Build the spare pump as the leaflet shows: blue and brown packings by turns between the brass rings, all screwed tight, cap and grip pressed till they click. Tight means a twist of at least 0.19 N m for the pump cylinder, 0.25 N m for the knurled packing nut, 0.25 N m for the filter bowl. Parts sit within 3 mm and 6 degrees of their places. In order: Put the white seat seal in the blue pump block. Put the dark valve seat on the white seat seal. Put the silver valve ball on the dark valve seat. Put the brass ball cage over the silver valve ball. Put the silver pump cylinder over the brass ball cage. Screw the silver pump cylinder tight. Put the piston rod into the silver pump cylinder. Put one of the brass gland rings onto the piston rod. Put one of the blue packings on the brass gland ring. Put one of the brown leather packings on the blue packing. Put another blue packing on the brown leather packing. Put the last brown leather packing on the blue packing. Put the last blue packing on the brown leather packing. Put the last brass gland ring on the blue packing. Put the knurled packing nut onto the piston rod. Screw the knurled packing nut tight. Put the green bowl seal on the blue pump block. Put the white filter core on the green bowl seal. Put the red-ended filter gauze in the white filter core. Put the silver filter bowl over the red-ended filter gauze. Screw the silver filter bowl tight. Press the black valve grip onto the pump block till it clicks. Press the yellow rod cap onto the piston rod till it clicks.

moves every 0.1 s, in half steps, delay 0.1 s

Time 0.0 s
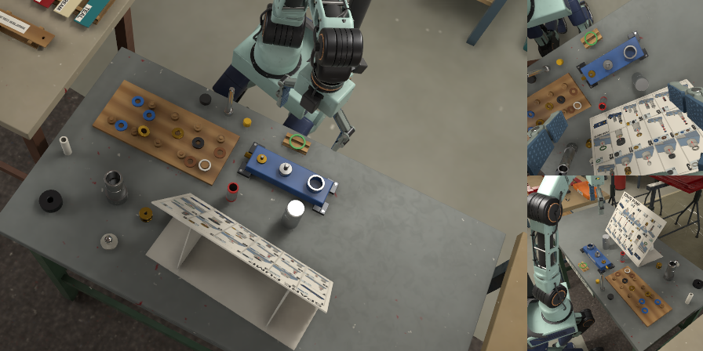C565 R558789409500600499576499435138e553753491

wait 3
R500502500e500490504
Re501482507
Re501478510
Re501476510
Re500472512
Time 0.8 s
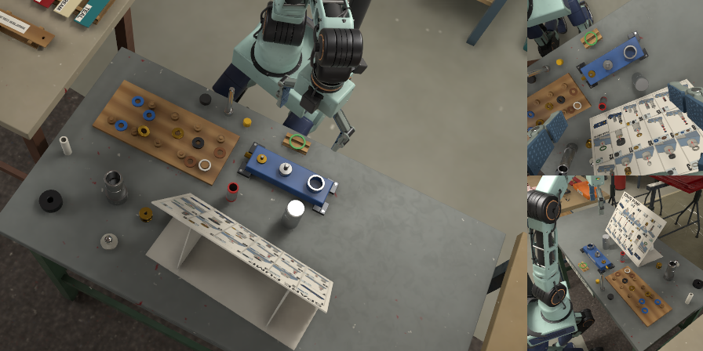C565 R558789409500600499576499435138e553750492

Re500468512
Re500466512
Re500462512
Re500460512
Re501458510
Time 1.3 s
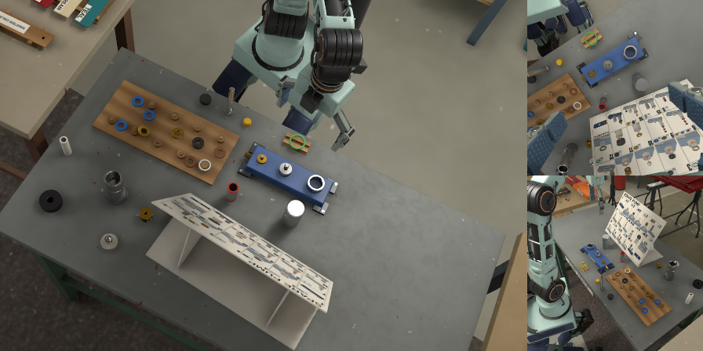C565 R558789409500600499576499435138e553741495

Re501458510
Re500458509
Re501458507
R500502500e502458505
Re502458505
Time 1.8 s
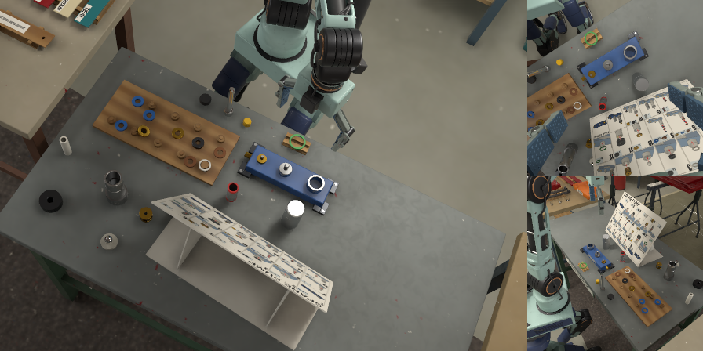C565 R557789409500600499576499435138e553727497

Re500458504
R500498500e500458504
Re499460502
Re500460500
Re500460500
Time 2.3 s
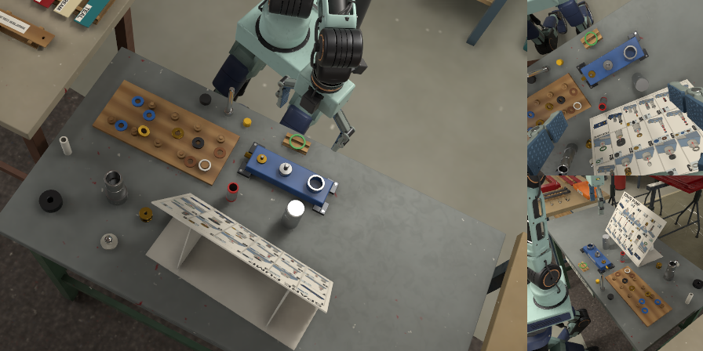C565 R558789409500600499576499435138e553718498

Re500460500
Re499458497
Re499460497
Re499468497
R499498502e501476498
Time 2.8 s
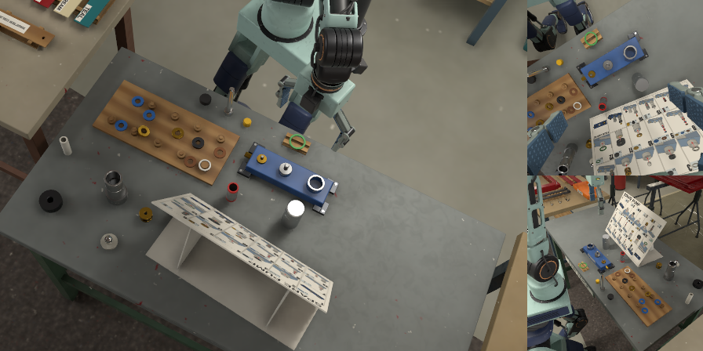C565 R558789409500600499576499435138e553707497

Re501480498
hold
Re499490497
hold
hold
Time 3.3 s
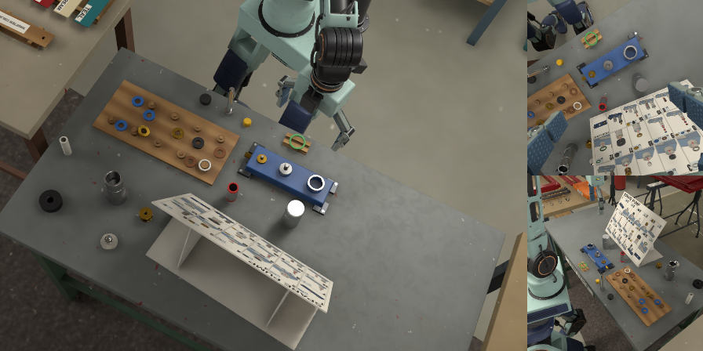C565 R558789409500600499576499435138e553703496

hold
hold
hold
B499495500
B498487500
B498479500
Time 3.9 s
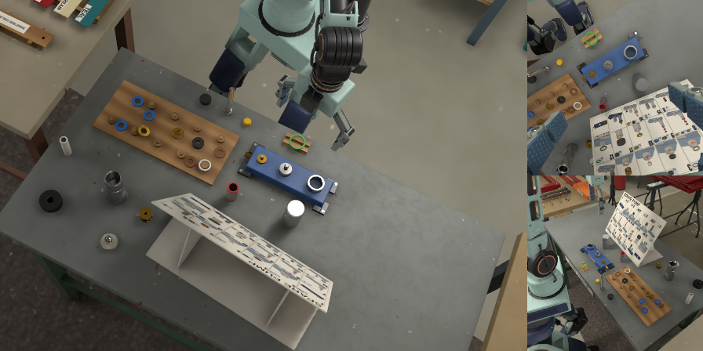C565 R557789409500600499576500435138e553702497

B497475499
B497476499
B498482500
B499491500
hold
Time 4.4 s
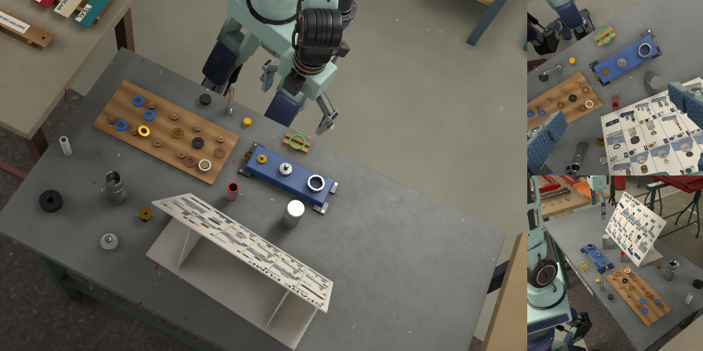C565 R549789418500600499576499435138e545702506

hold
hold
hold
hold
R486502501500504500493
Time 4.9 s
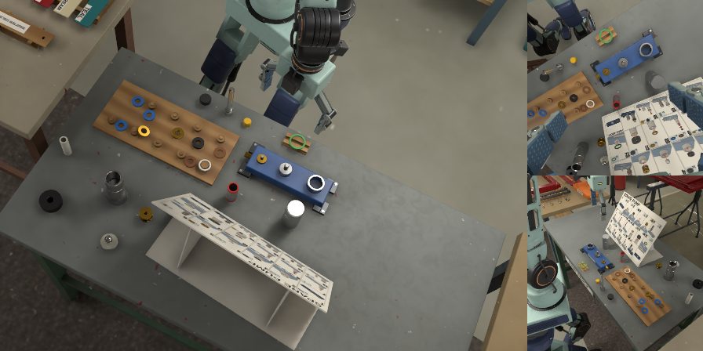C565 R549789418500600499576499435138e545702506

R466510499500508500474
R441532499500514500500
R425554499500522500462
R420570499500530500500
R420578499500536500469
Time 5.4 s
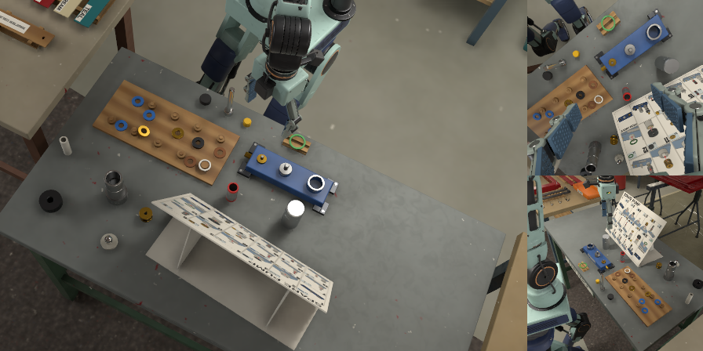C565 R535797418500600499566499425096e543703504

R423584498500540500500
R429588499500540500466
R436592501500540500500
R441594499499540502484
R450598499499538502500
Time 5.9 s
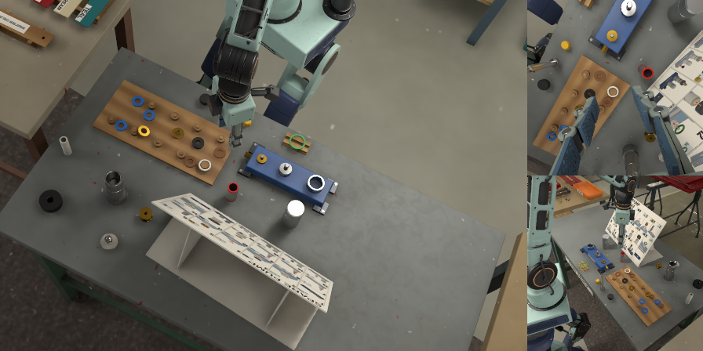C565 R515822418501600500535500406050e537706492

R457600499499536502500
R466602499499532502500
R478598499499528502500
R488576498499518502500
R496550500499510502500
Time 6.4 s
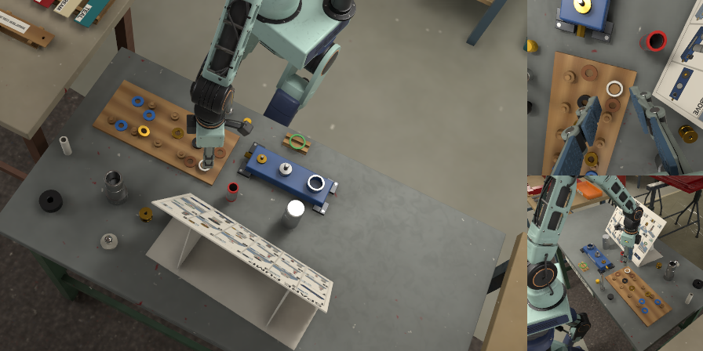C565 R505851417500600500504500400046e529717473

R500524500
hold
hold
hold
R499510502
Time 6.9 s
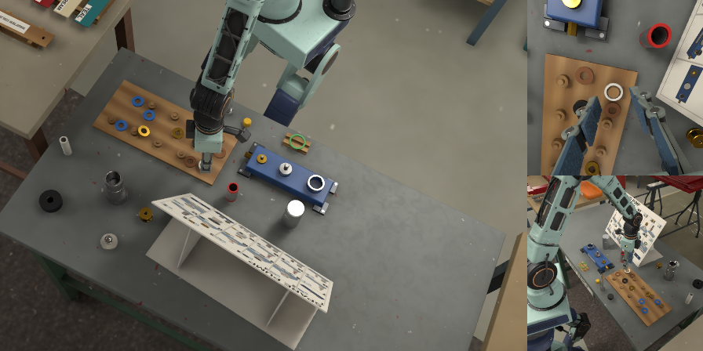C565 R505854417500600500502500400046e529718472

R498522503
R500534504
R501540503
R499532502
R498520499
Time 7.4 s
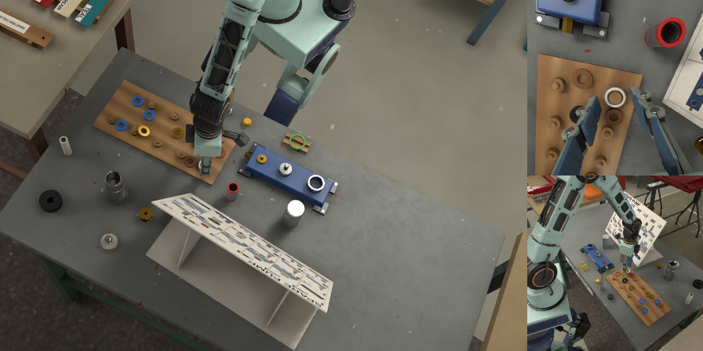C565 R505861418500600500502500400046e527721468

R500508500
R500502500
hold
hold
R500500500500500500476
hold
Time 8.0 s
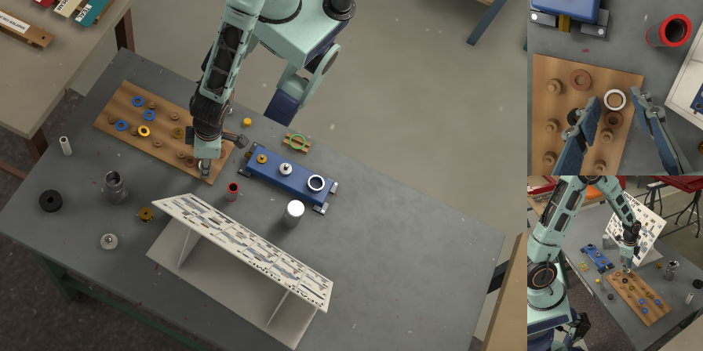C565 R505863418500600500502500400046e527722466

hold
hold
hold
hold
R500492500
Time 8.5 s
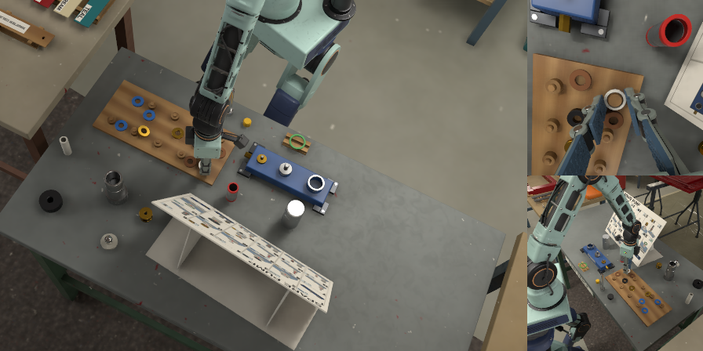C565 R505863418500600500502500400031e527722466

R500478500
R510458499
R531440494501496498500
R556436490501492498500
R576446487502492501500
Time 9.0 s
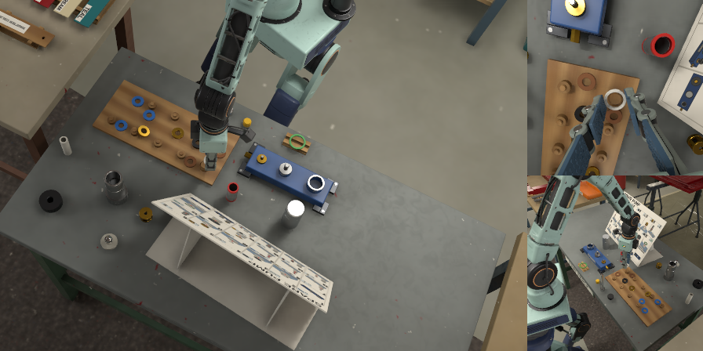C565 R509853417500600500504500400031e530718472

R590460486502490501500
R596470485500488500500
R597478483500488500500
R599484482501488498500
R601492483501488498500
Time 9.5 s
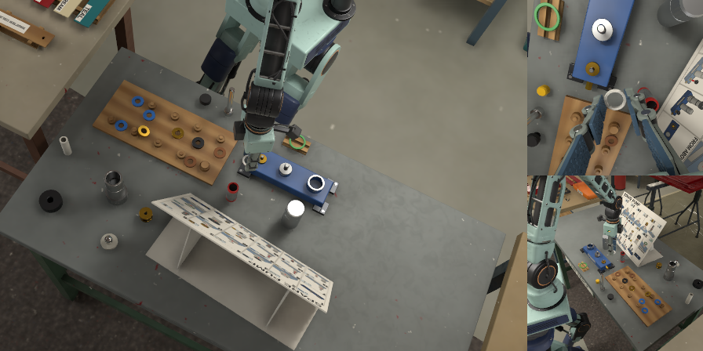C565 R535843413499600500514500401031e541713477

R599496482500488500500
R599500482500488500500
R601506483498490499500
R597514483498490499500
R589524484501492498500
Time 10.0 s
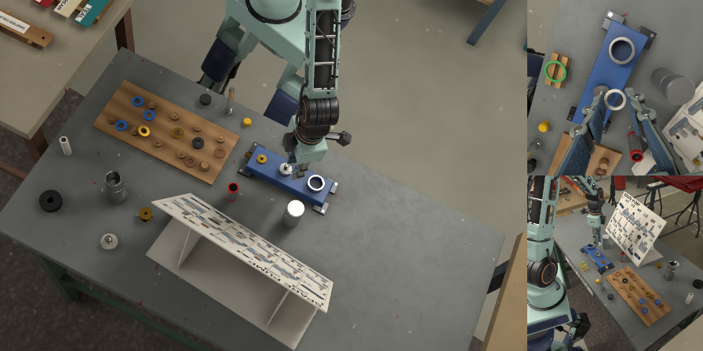C565 R565844408499600500526500403031e553715473

R570528486501494498500
R541528493498496499500
R517520498
R504510500
hold
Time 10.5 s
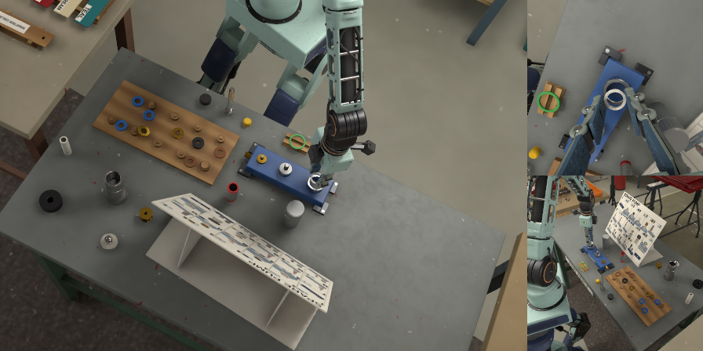C565 R576850407500600500529500404031e558719469

R500500500
hold
R501506498
R504514497
R504518497
R501518498
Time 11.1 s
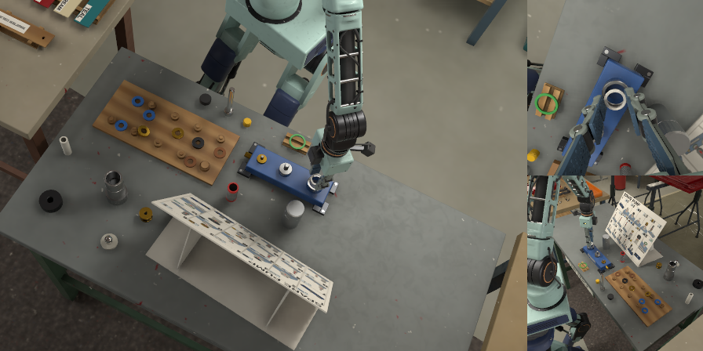C565 R576851406500600500529500404031e558720468

R500514500
hold
hold
hold
R500500500500500500515
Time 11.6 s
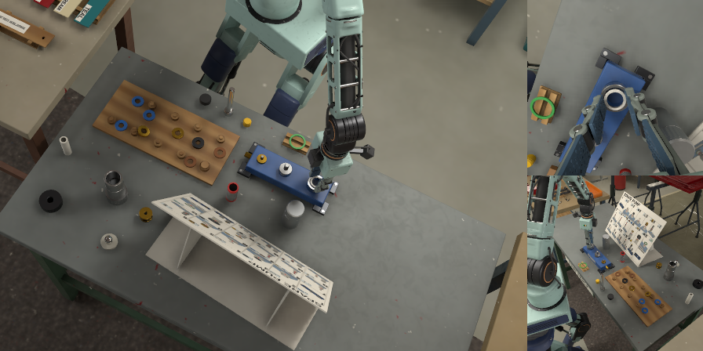C565 R576854406500600500529500404031e559721466

R500500500500500500510
hold
hold
R498490499
R497476501500498500500
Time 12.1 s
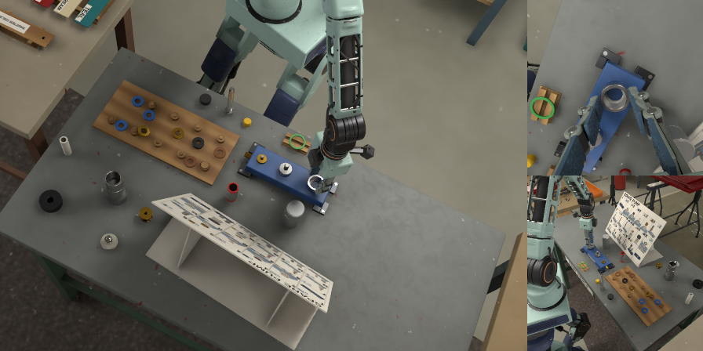C565 R576854406500600500529500404041e559721466

R479462509500492500500
R448456519500486500500
R422460529501480498505
R409474536501474498500
R403488538500472500500
